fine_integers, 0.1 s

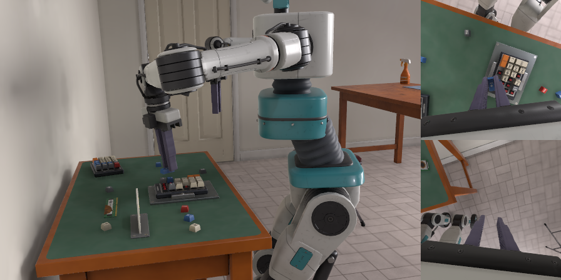R 327 -411 912, 0 0 -100, -9 -100 0, 33. L 378 169 849, -9 -11 -99, -73 68 -1, 16. Base. Camera 71 1297 1181, 16 -96 -22, -99 -16 -4
32731,-41091,91226,-31374,1347,63,3300,37783,16867,84853,11949,-27624,958,1607,0,0,0

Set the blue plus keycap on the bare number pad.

32726,-41092,91185,-31381,1345,59,3300,34908,17330,84563,7222,-29126,490,1400,-10,7,3
